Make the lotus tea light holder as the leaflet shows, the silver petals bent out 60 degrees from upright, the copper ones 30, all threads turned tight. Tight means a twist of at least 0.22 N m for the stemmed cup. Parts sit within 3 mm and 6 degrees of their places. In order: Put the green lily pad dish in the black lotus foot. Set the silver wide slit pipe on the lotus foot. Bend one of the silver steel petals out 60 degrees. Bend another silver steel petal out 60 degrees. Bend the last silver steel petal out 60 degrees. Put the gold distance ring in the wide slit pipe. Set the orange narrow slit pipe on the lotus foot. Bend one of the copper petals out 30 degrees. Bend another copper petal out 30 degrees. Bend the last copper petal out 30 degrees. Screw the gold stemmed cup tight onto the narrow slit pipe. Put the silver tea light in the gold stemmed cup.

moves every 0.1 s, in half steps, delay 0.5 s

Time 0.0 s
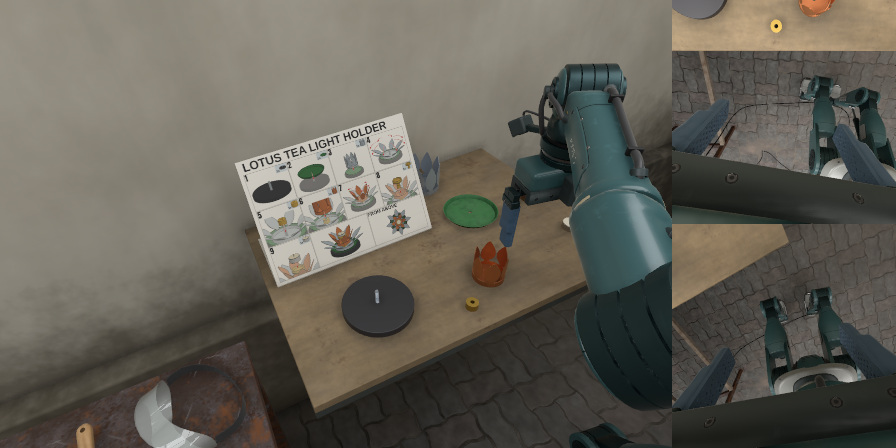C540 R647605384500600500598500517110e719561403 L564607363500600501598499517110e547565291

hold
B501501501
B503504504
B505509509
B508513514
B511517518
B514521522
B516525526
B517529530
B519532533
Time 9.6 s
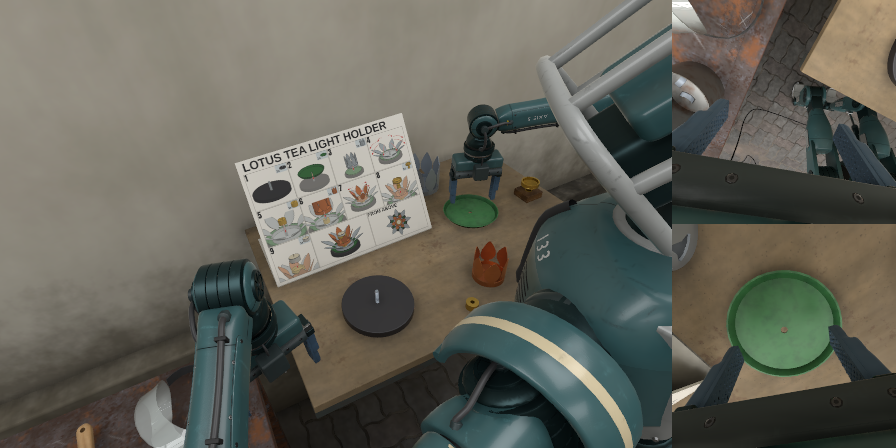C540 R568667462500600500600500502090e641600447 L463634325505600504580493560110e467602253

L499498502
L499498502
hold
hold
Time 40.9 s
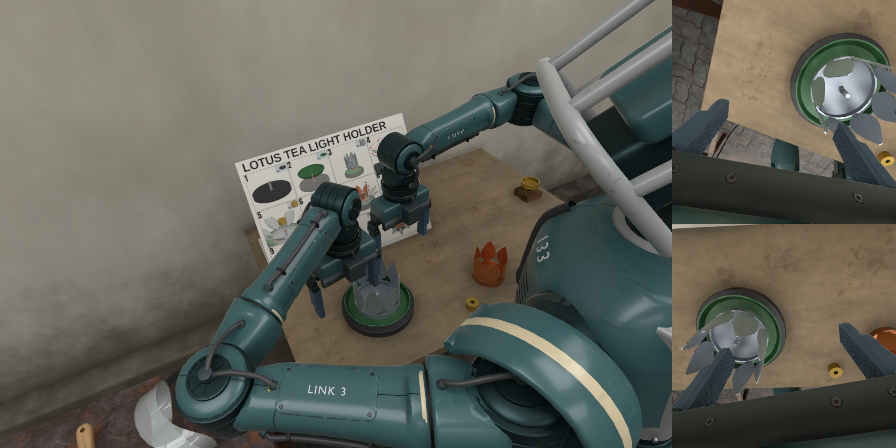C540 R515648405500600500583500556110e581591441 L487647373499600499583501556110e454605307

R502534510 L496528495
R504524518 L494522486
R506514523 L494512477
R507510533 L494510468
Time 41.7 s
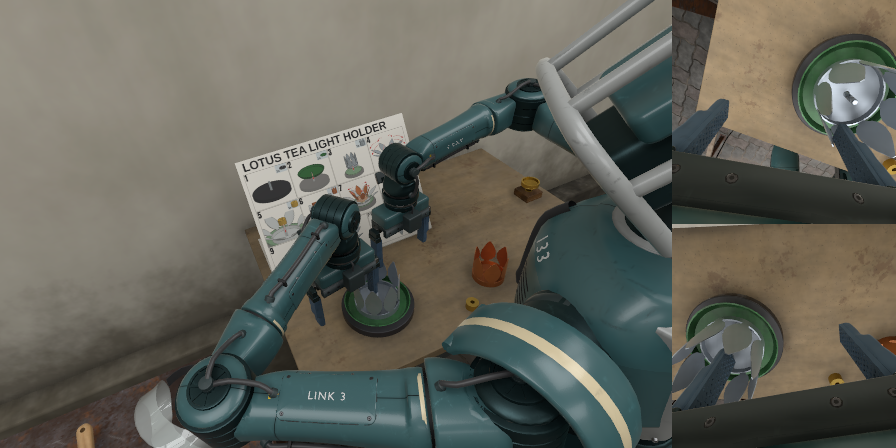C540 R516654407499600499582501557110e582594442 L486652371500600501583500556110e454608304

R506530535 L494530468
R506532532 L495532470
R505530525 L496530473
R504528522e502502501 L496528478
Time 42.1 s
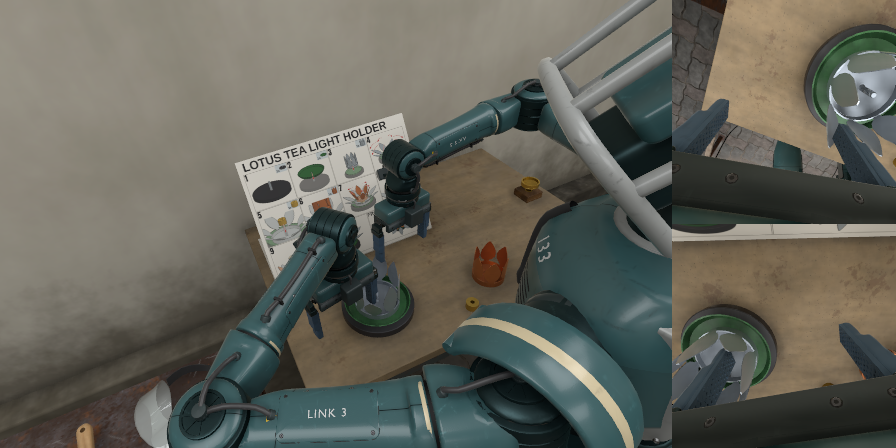C540 R517656413498600498582503557110e586596444 L485654365500600502582499557110e453609296

R504522518 L497522485
R503512511 L497510492
R504492502 L498492499
R506472494 L497472510
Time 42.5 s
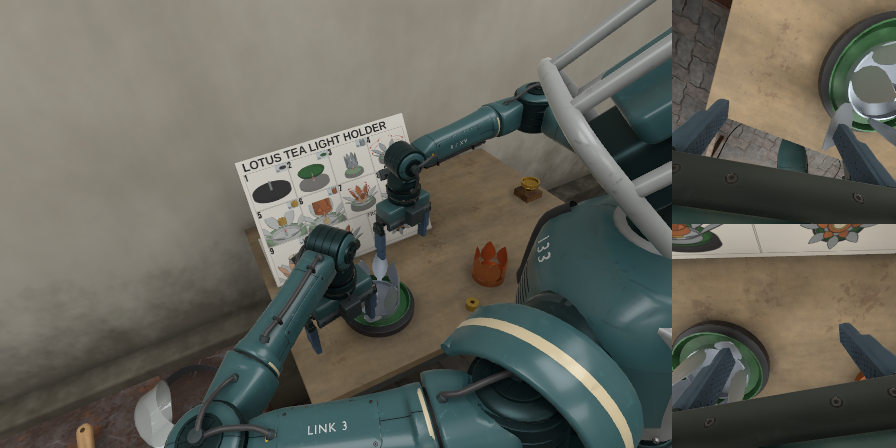C540 R518661418498600498582503557110e588598445 L484658361500600502582499557110e454610291

R506448476 L495448527
R507436461 L493436539
R507448447 L491448552
R508468441 L491468561
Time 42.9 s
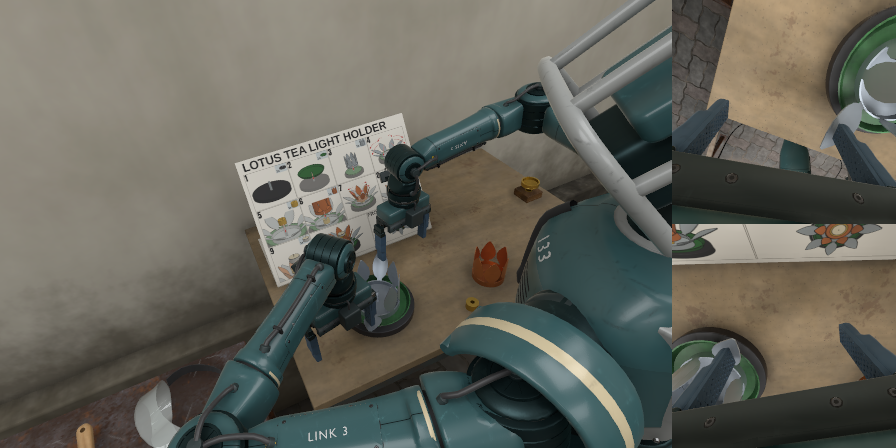C540 R518662419499600499582502557110e588598445 L484660359500600501583499556110e454610290

R510486447 L492488554e502490551
R508500459 L495502540e503494533
R503520477 L496520520
R501534494 L497534505
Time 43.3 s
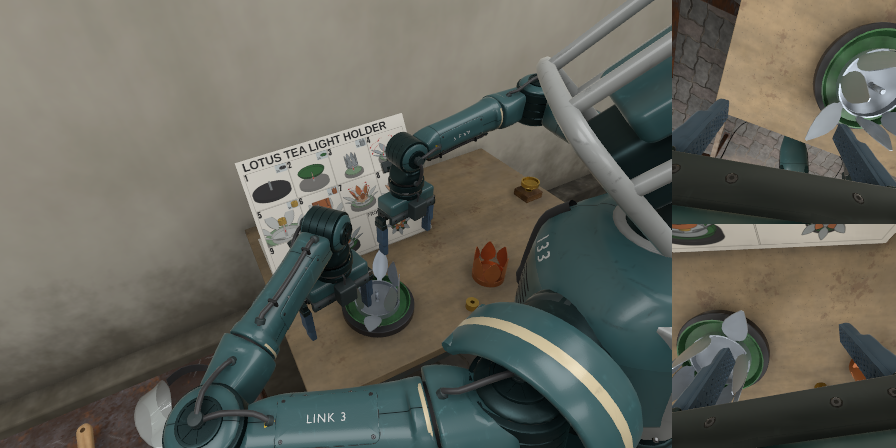C540 R519651411499600500583501556110e587592444 L482648367499600500583501556110e453606299

R511532506 L488532493
R519518515 L480518487
R528510519 L474510482
R534514525 L466514475
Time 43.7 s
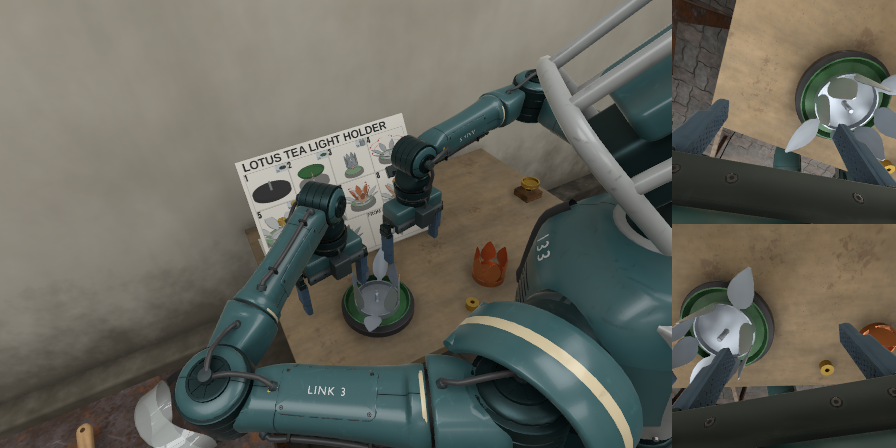C540 R521650403499600500583500556110e584590443 L481648376500600499583501556110e454606307

R534518525 L464518474
R533524524 L466522475
R531528523 L469528477
R530532520 L471532478
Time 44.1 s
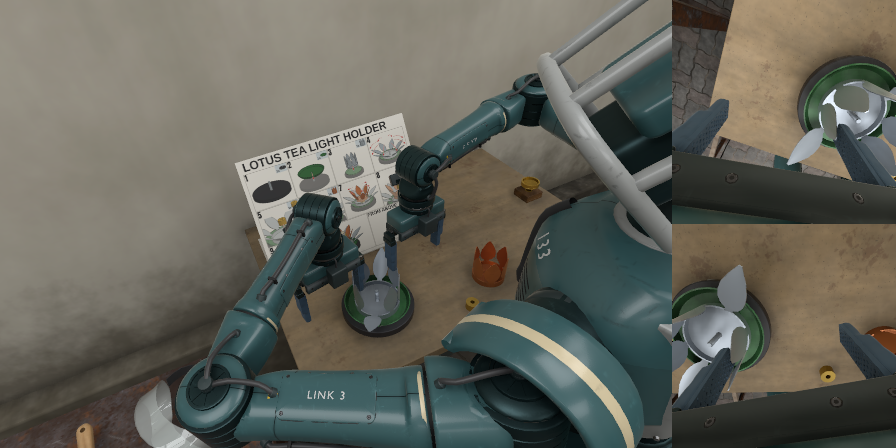C540 R524654404498600499583502556110e587593445 L478652374501600501583499556110e454608303

R526534518 L472532481
R523534517 L477532483
R515526510 L484524487
hold
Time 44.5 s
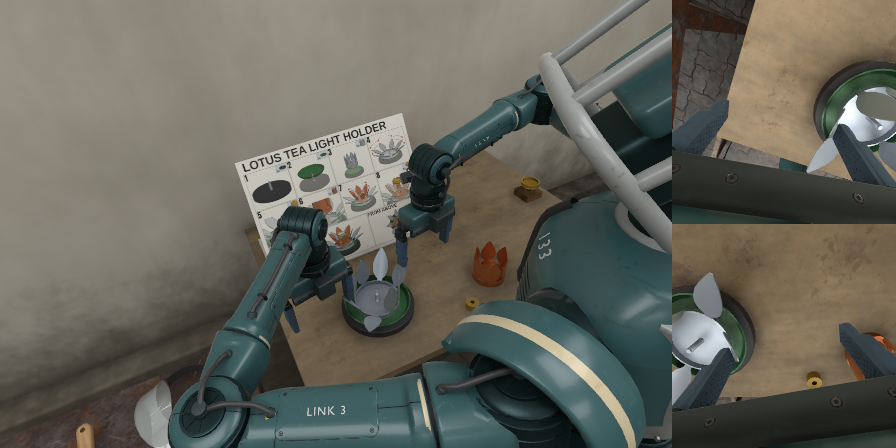C540 R529658408497600499583503556110e594595447 L473656370501600502583498556110e454609297

hold
hold
R502488492504512493500 L498488508495512504500
R496466473502526492500 L503466524495526504500
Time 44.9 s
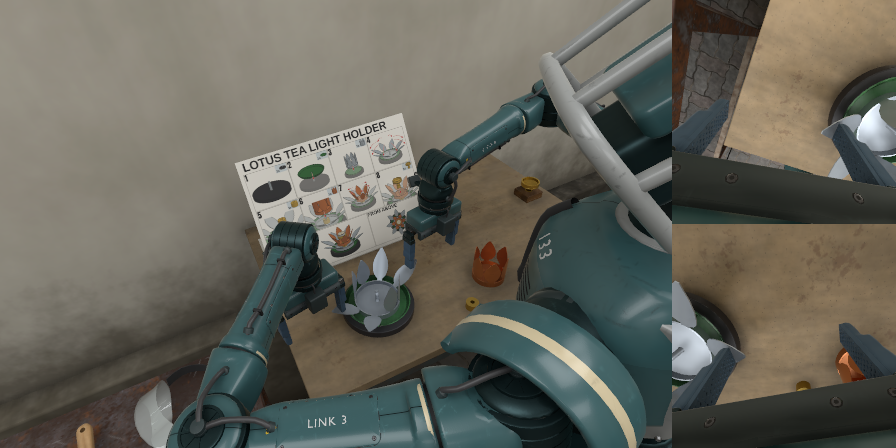C540 R532662411497600499583503556110e598597448 L470660368501600502583498556110e454610294

R483442450502542496500 L514442550496542503500
R479436432501556498500e447456476 L521436568497556501500
R475452419500568500500e435458468 L526452584500570500500e507474590
R471474413498574499500 L529474587500576500500
R475490423498566499500 L525492577500564500500
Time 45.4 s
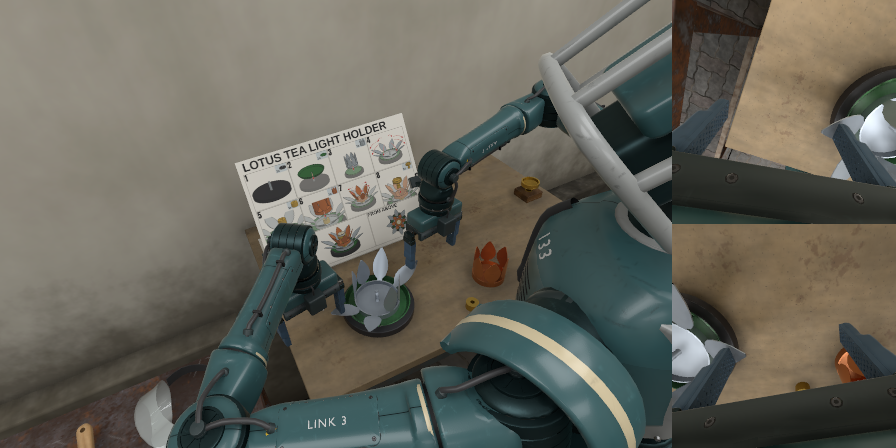C540 R533660409499600500586501551110e595595448 L469658369500600501586499551110e454609297

R484504444498548499500 L518504555500546500500
R491520470500526500500 L509522530500526500500
R499534488500510500500 L502536510
R513530498 L487532502
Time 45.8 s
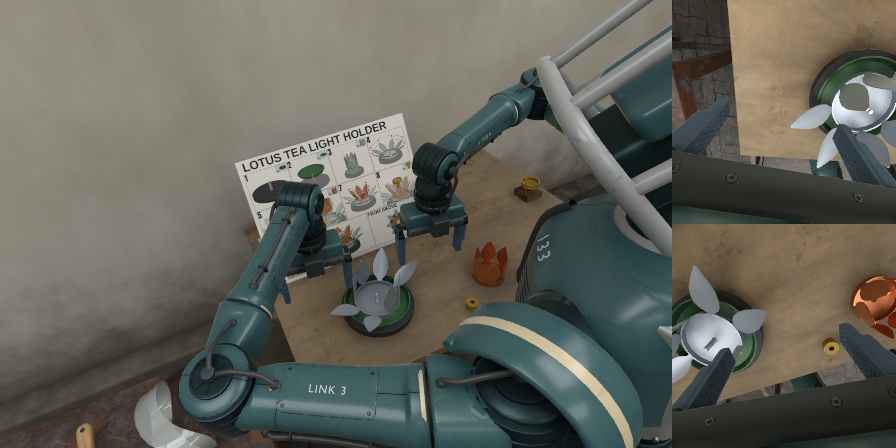C540 R528649395499600500599500511110e583588442 L474647384500600500600500510110e455605315

R524520497 L476518503
R532510494 L468510506
R542514493 L456512506
R540520492 L456520506
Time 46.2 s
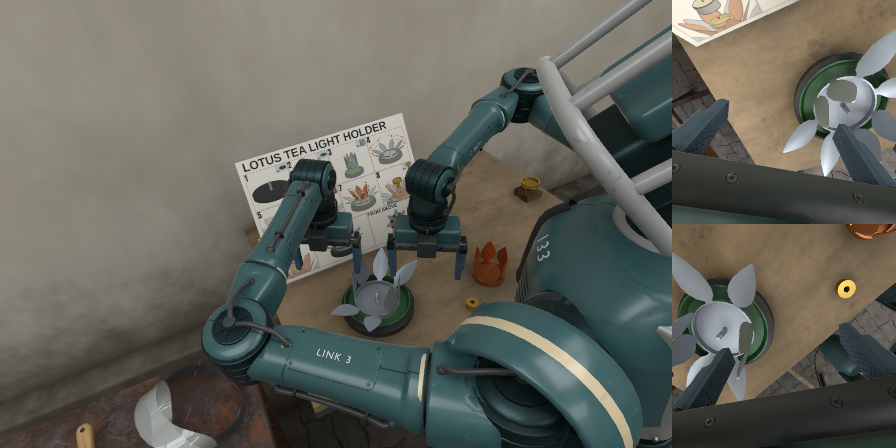C540 R525651385500600500598500481110e576588438 L477649394500600499598500481110e458606323

R540524494 L457524504
R538528493 L461526505
R537532495 L462530503
R532534494 L467534503
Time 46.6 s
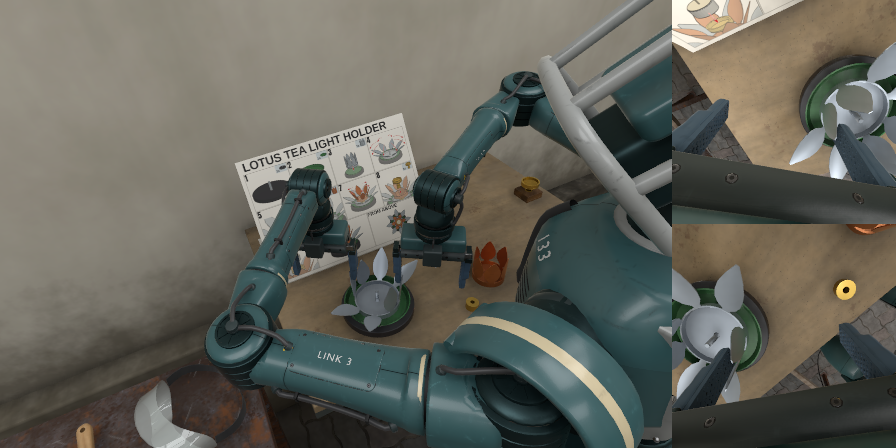C540 R529655384498600501598502481110e579589440 L474653395501600499598499480110e457607322

R527534496 L472534501
R517524498 L479526500
R509512500 L489514499
R500492500 L498492499
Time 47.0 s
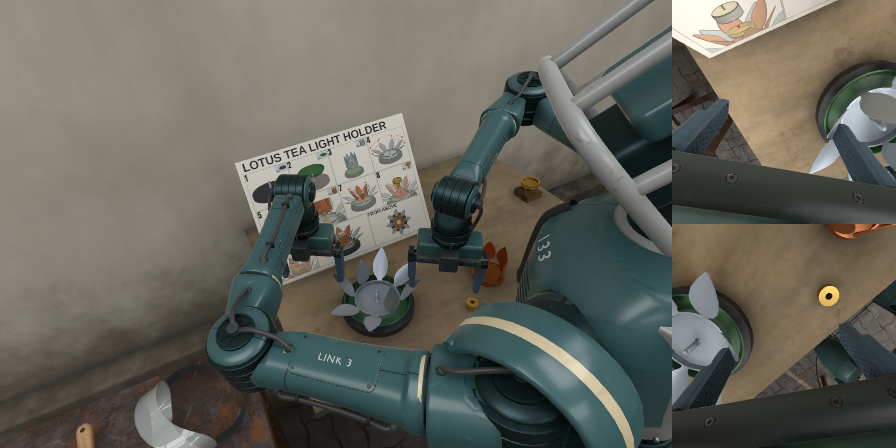C540 R535658383497600501598503481110e581591441 L467656396502600500598498480110e458609322

R490472497 L509472500
R471448496 L528448503e500468509
R457438495e480462483 L545436505
R444450495 L557448508
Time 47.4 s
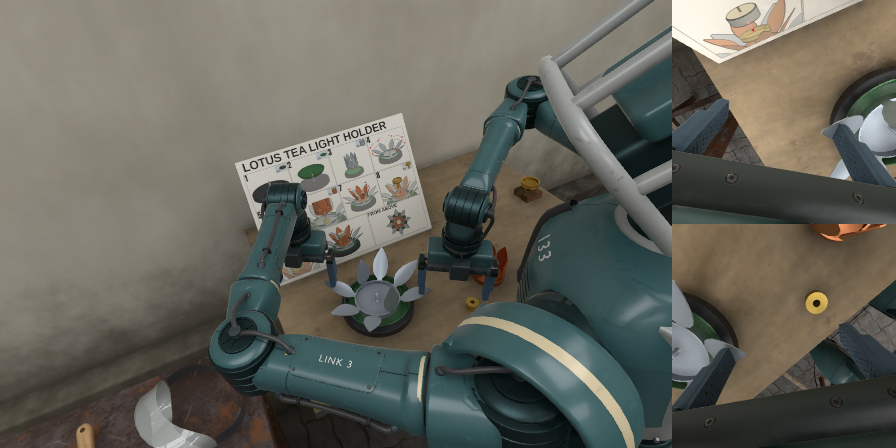C540 R538662382497600501598503481110e582593442 L464660397502600500598498481110e458610322

R436468493 L564468507
R442488494 L558488506
R456500497 L545500505
R477520497 L524520501
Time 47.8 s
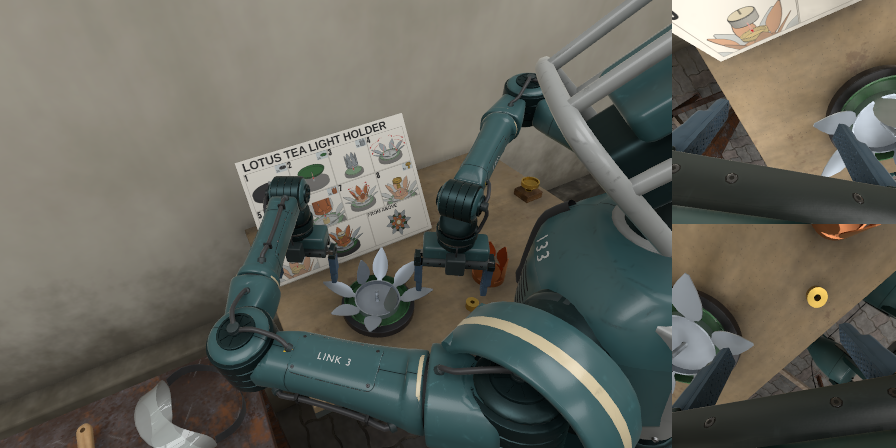C540 R534655381500600500598500481110e579588440 L467653397500600500598500481110e458605323

R492534498 L508534502
R506530489 L493532510
R515518481 L484520521
R518512474 L482510526
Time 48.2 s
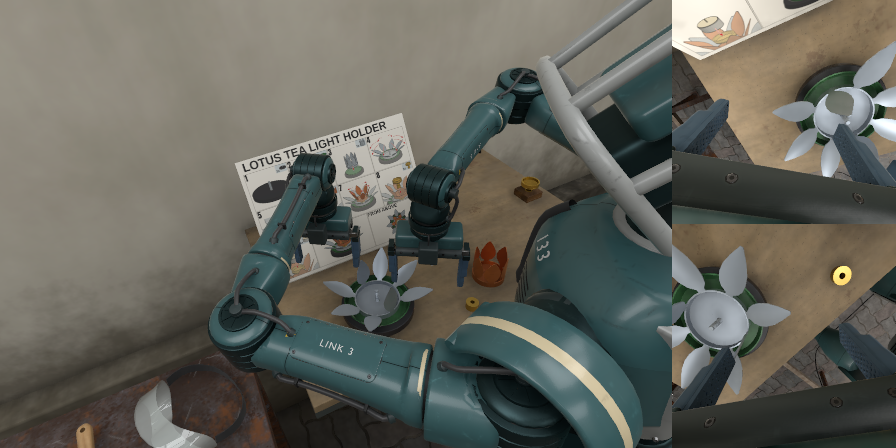C540 R522649380500600500598500481110e572586435 L479647398499600500598500481110e459604327

R526514464 L476512533
R526520464 L475518534
R525524466 L476524533
R523528469 L478528529
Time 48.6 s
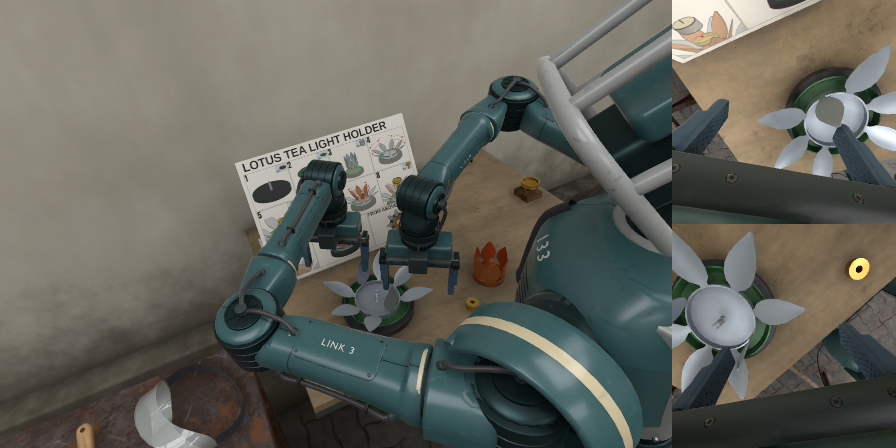C540 R521654379500600500598500481110e570589434 L481652399500600499598500480110e460607329

R521532473 L480532526
R518534475 L482534522
R516534479 L483532518
R511524488 L489524512502498505500
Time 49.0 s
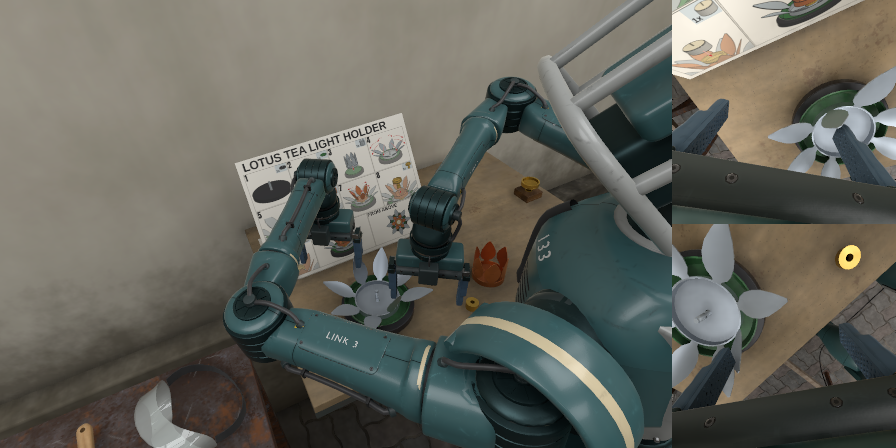C540 R525656374498600501598502479110e568589433 L477654405501600499598498479110e462607333

R508512493 L492514507
R506496497 L494498503
R506484497 L494484503
R504476497 L495474502
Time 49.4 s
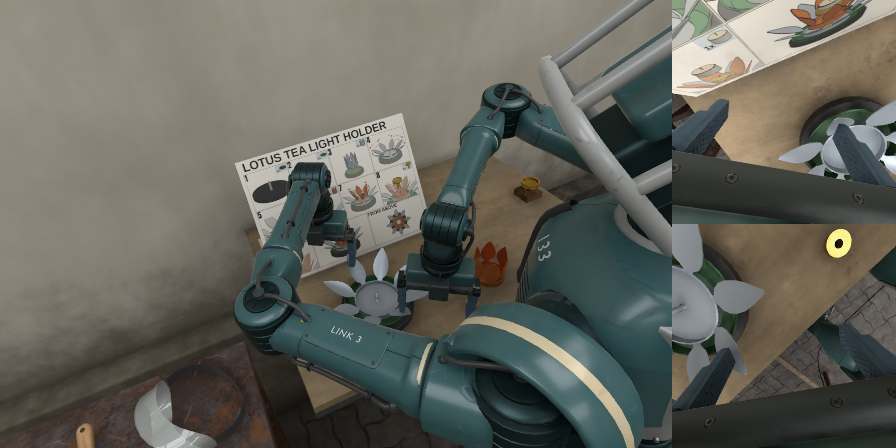C540 R528661369498600501598503480110e566592432 L474659409502600499598498480110e464610336

R501474498 L500474500
R500484500 L500484500
R500494500
hold
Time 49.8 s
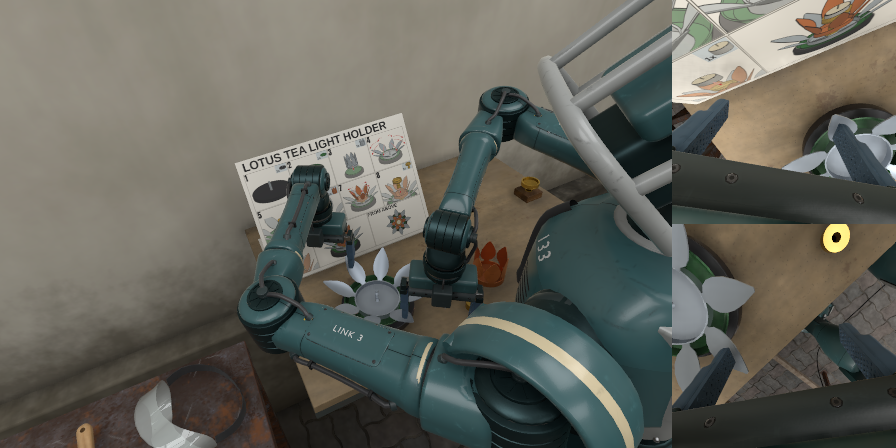C540 R529661368499600500598501481110e566592431 L473660410501600499598499480110e464609336

hold
R509494518500500500460 L500500500500500500460
R518486539500502500460 L500500500500500500460
R532484569500502500460 L500500500500500500460
